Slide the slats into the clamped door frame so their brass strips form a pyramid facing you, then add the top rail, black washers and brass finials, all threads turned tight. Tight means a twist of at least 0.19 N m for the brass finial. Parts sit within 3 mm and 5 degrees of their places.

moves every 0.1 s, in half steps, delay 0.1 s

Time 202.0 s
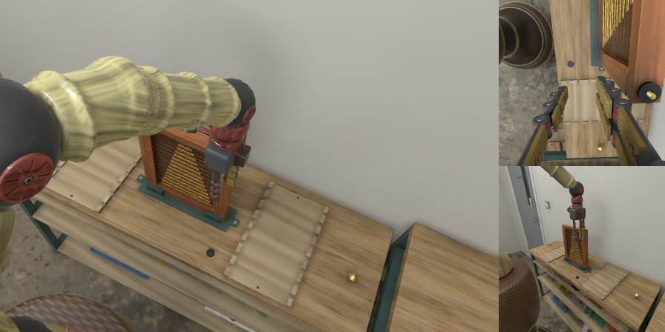C555 R502701371500600500541500591042e450570301

R495604478
R495606480
R495606482
R495606480
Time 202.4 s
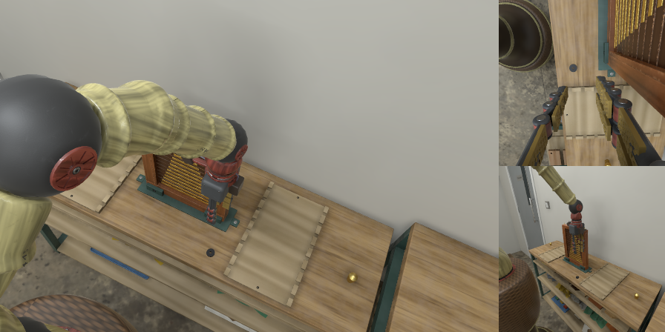C555 R501723367500600500541500591042e456577309

R495606480
R495606480
R495602482
R495598482
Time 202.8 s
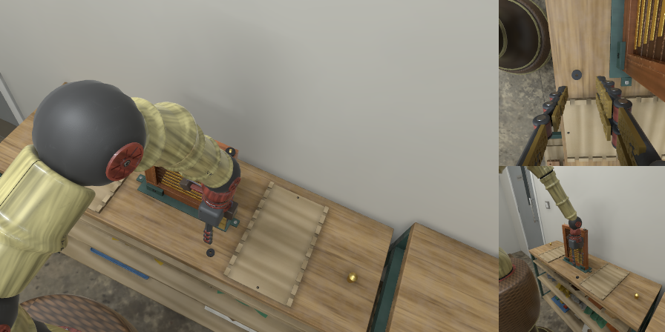C555 R500748363500600500541500591042e466589320

R497582484
R497560488
R498532492
R498512494
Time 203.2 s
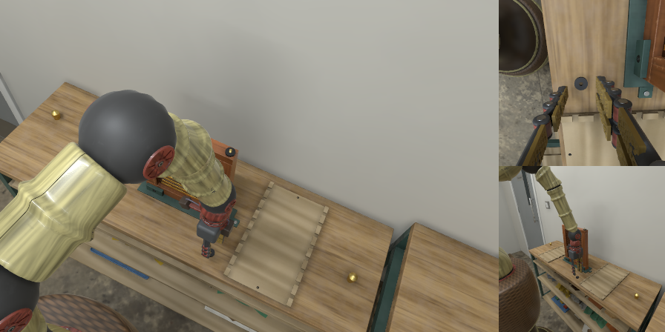C555 R500761361500600500541500591042e471597325

hold
hold
R498498500
hold
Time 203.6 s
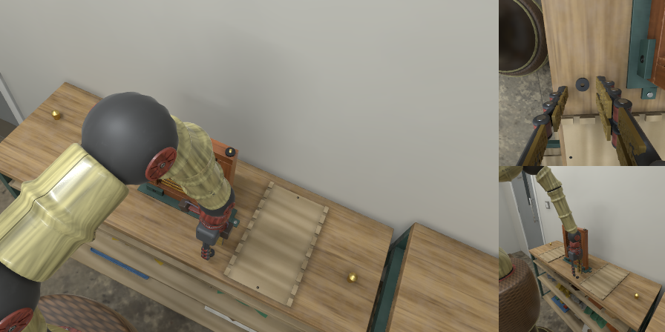C555 R500762360500600500541500591042e472598325

R498498500
R498496500
hold
hold
hold
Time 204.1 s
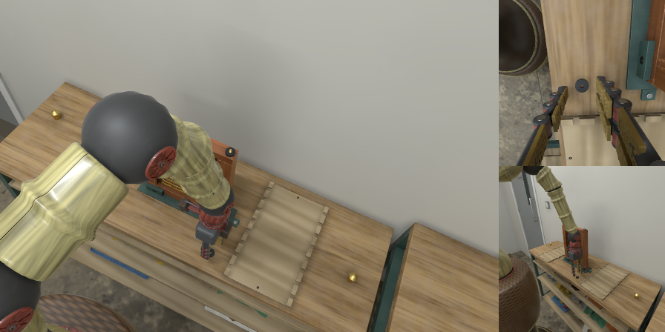C555 R499762361500600500541500591042e472598326

R500512498
R500526498
R500532498
R502526500
R498518496
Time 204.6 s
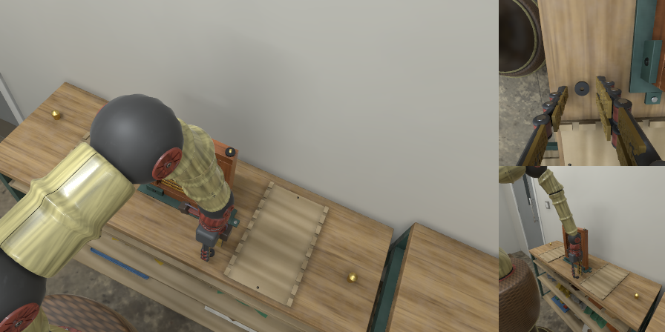C555 R500767361500600500541500591042e474602328

R498508498502500500460
R500502498502500500460
R500500498500500500460
hold
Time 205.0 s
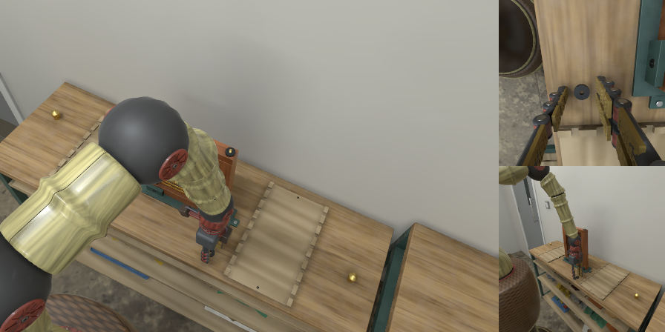C555 R499769361500600501541499591041e475603329

R498500500500500500464
hold
hold
hold
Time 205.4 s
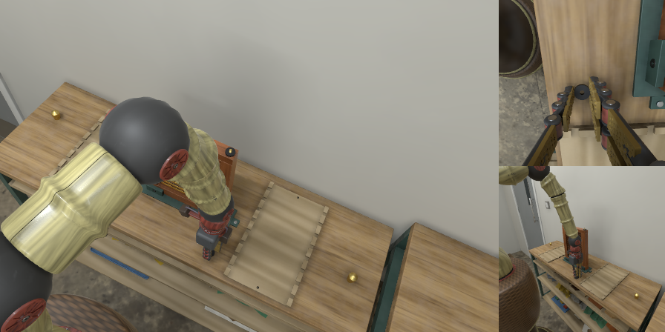C555 R499770361500600500541500591021e475604329

R500498498
hold
hold
R498474500
R496450502
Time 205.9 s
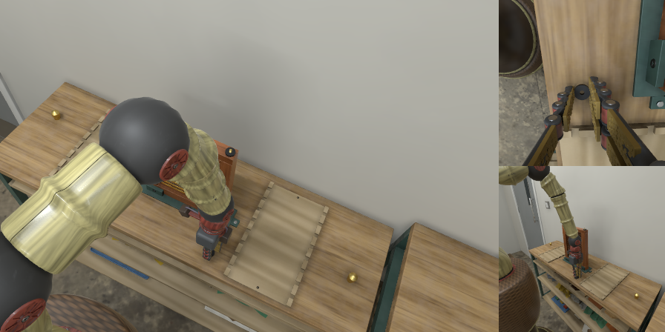C555 R499770361500600500541500591021e475604329

R485422513
R469408522
R460400536
R454400540
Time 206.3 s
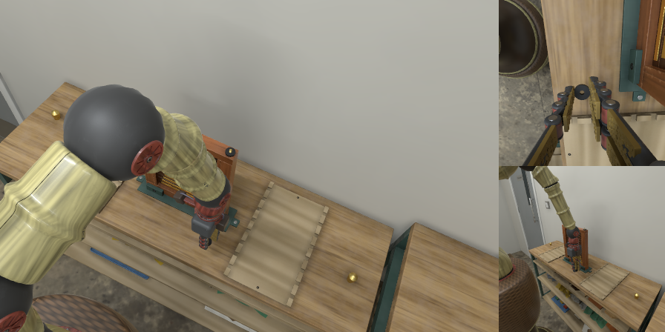C555 R496754364500600501541499591021e468594324

R454402542
R454402542
R454402540
R454400540
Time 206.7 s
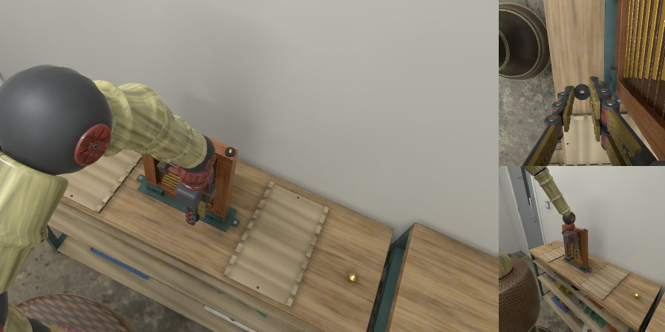C555 R485733374501600500541499591021e454581316

R454400540
R454400540
R456400542
R456400542
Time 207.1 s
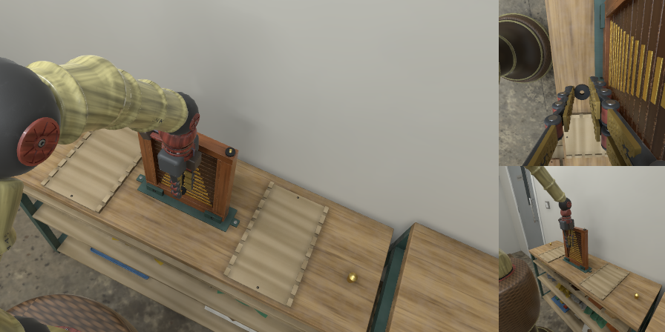C555 R477715381501600500541499591021e447575311

R454402540
R454402540
R454400540
R456400542
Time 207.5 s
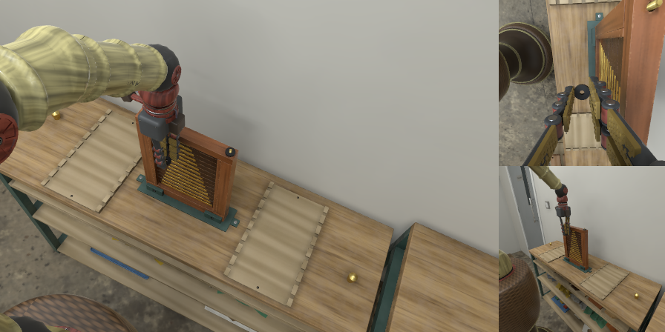C555 R468696389500600500541500591021e441570306

R456408548
R457420558
R464446574
R472476583
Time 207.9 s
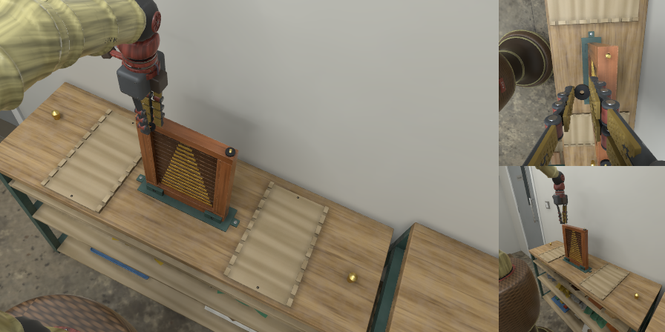C555 R459679401500600500541500591021e437568306

R483506563
R492518536
R500514510
hold
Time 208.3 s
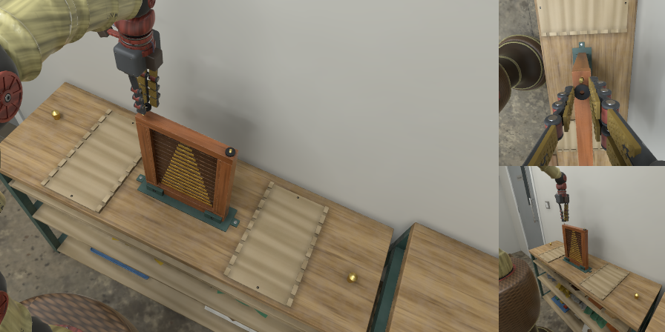C555 R456680413500600500541500591021e438571316

hold
hold
hold
hold
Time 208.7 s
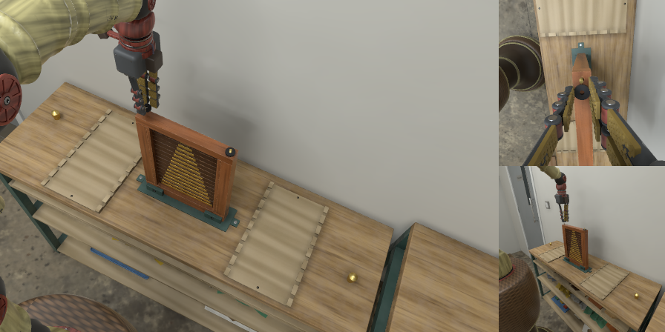C555 R456680412500600500541500591021e438571316

R502496496
hold
hold
R502496496
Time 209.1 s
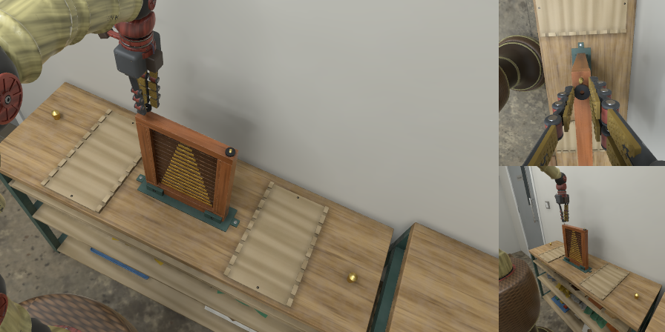C555 R456680412500600500541500591021e438571316

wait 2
R500498498
R496500500
R492504500
R490504500
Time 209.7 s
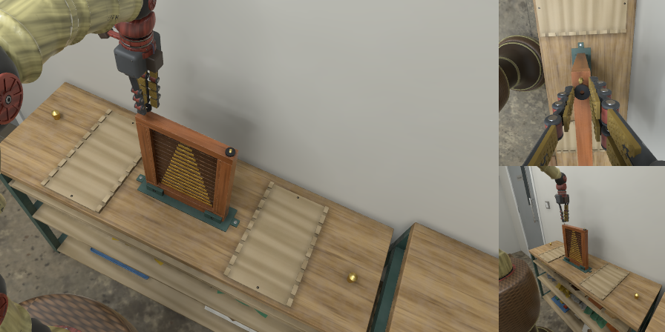C555 R456680413500600500541500591021e438571316

R490504500
R492502502
R494502500
R498502498
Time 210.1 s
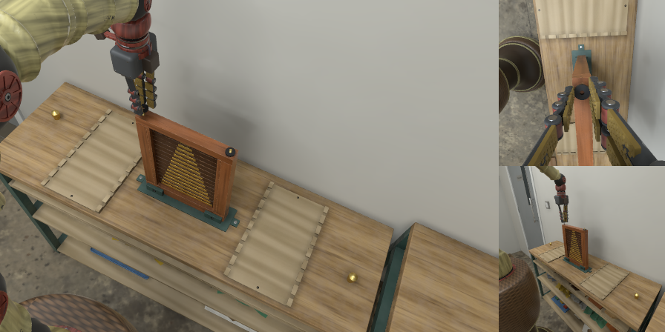C555 R453682413500600500541500591021e437572317

R500504496
R502506496
R502508498
R502508498
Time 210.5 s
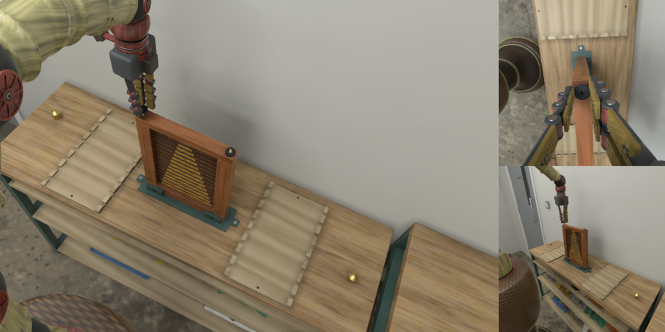C555 R453683413500600500541500591021e437572318

R502508498
R502506498
R502506498
R502506498
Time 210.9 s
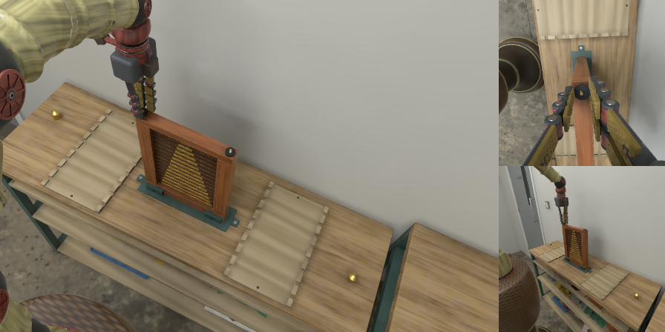C555 R453686413500600500541500591021e437573319

R502504498
hold
R502496498
hold
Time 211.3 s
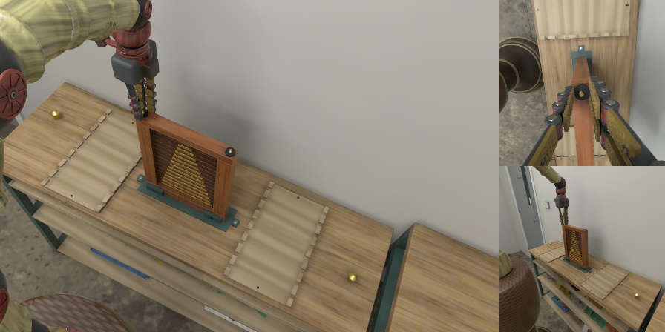C555 R453687413500600500541500591021e437573319

hold
hold
hold
hold
R502496498500500500515
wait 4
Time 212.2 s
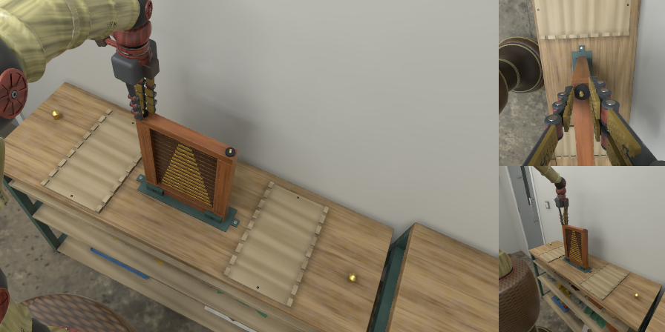C555 R453687413499600500541500591022e437573319

hold
hold
hold
R500492496500500498510
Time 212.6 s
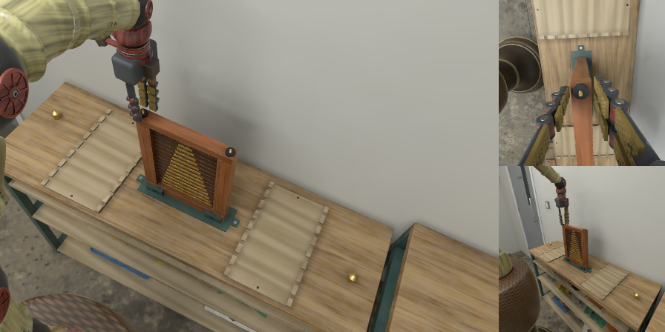C555 R453687414500600500541500591036e437573319

R500470496
R494456500
R475472513
R453508528
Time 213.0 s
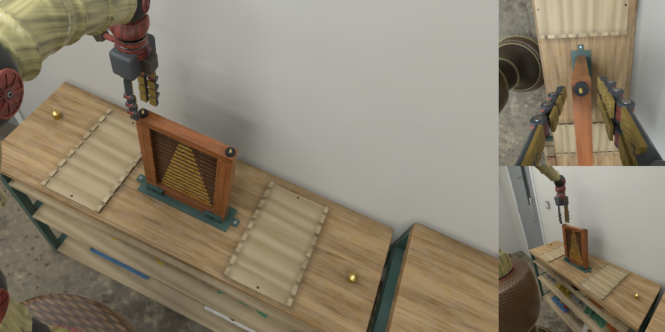C555 R453682414501600500541500591046e437572318

R436544543
R427562550
R424570548
R424568546
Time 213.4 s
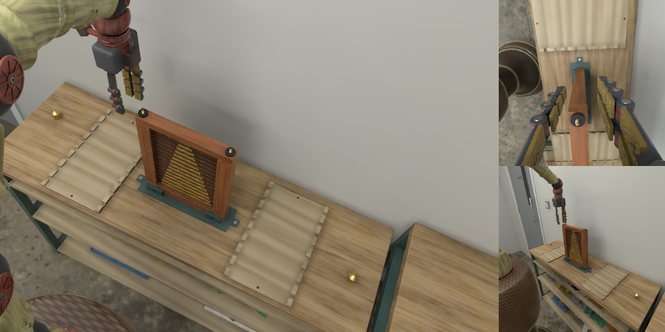C555 R441689422501600499541500591046e433576326

R424566546504500502500
R426568546
R426568546
R424570548
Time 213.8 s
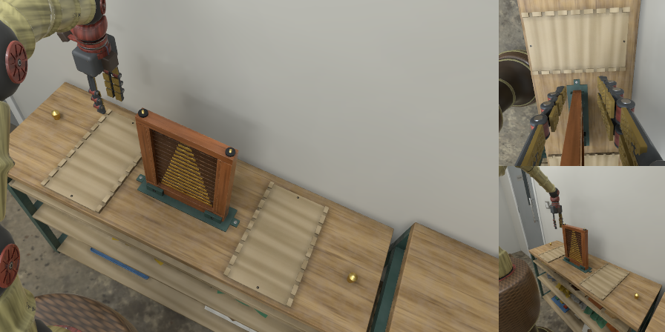C555 R425703432501600500541500591046e428585339

R424570548
R424570548
R426568548
R424568548
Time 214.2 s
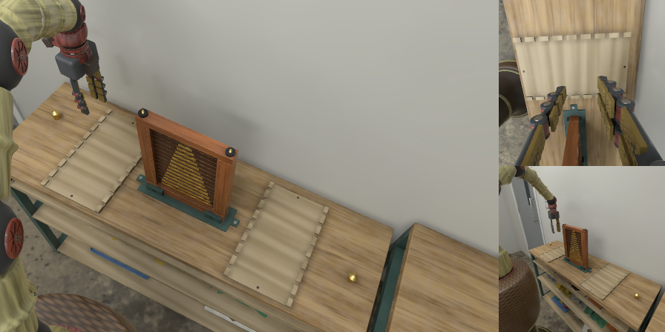C555 R410718443501600500541500591046e420596351

R424568548
R424568548
R424568548
R426568546
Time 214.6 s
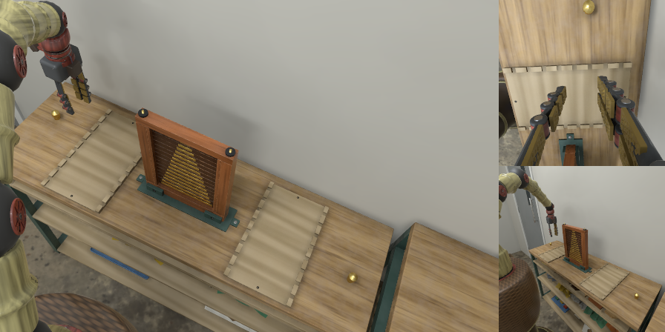C555 R394733453501600500541500591046e412611363

R426568548
R426568548
R428564546
R434558541
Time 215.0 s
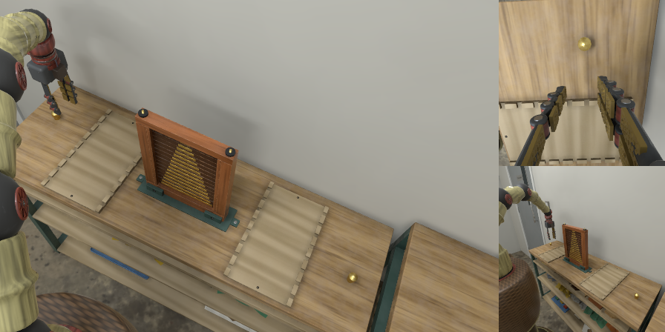C555 R379747463501600499541500591046e403630372

R448544531
R465530520
R484510509
R498500500502500500500
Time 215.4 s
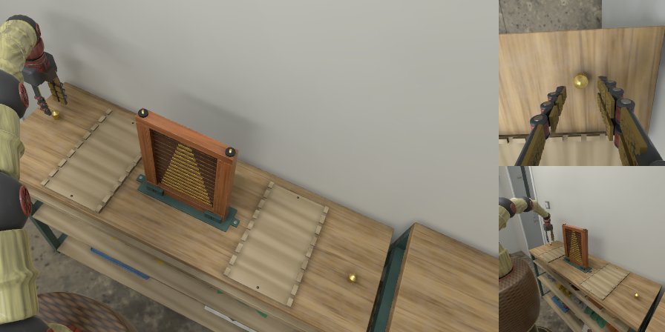C555 R367758471501600500541500591046e397648377

hold
hold
hold
hold
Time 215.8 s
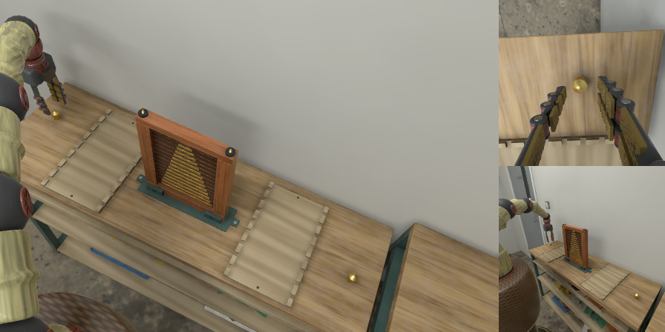C555 R367758471501600500541499591046e397649377

R500494496
hold
hold
R502496494
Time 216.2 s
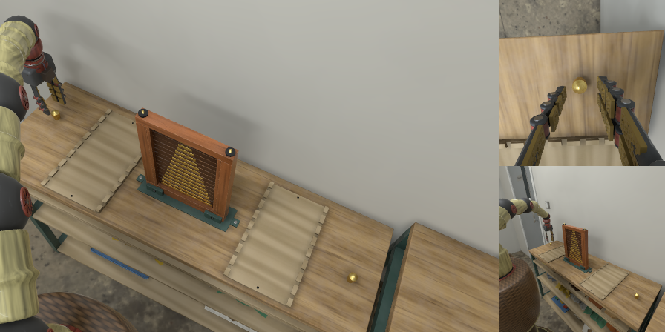C555 R366758471501600500541499591046e397649377

hold
hold
R502502494
R500516492
R500530492
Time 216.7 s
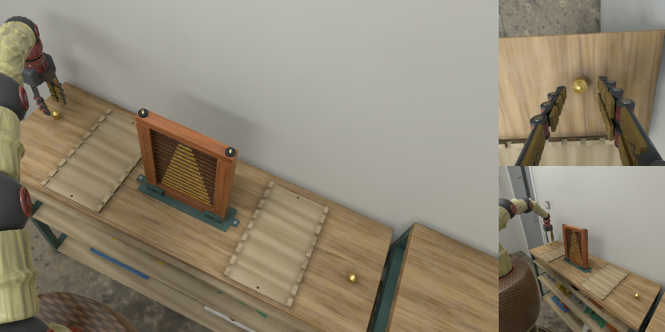C555 R367760471501600500541499591046e397650377

R500538492
R502534494
R502524494500500500460
R502512496500500500460
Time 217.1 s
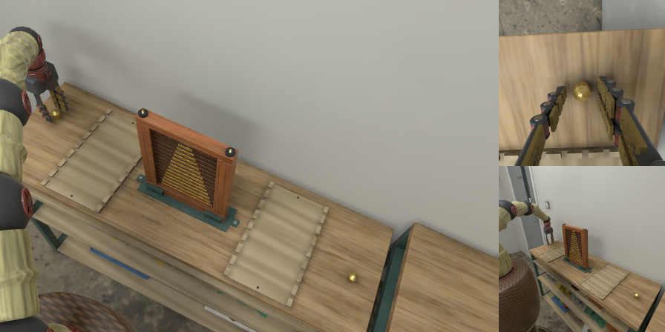C555 R367767470501600500541500591046e396654378

R500502498502500500460
R500498496
hold
R502496496500500500460
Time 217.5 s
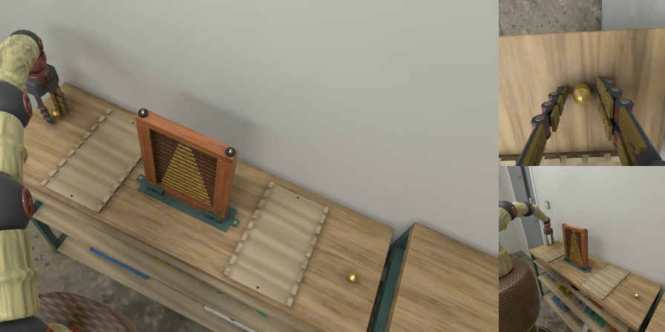C555 R366769470501600501541499591041e396655378

R502496496500500500462
hold
hold
hold
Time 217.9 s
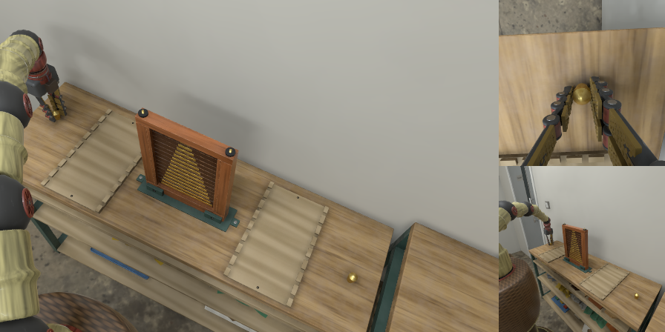C555 R367769470501600501541499591024e396655378

hold
hold
R502494494
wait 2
R500490496
